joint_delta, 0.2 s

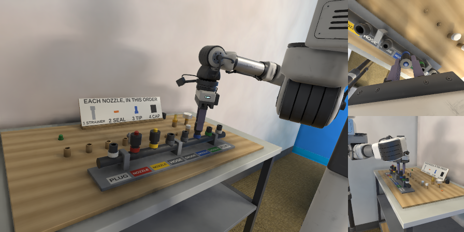R joints 70 93 -78 143 -79 95 -159, 526 9 106, 0 0 -100, 80 -60 0, 28. Torso joints 587. Base. Camera 76 496 312, 74 -61 -28, -60 -79 14

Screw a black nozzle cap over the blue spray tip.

R506527489500508472793492 B500500500
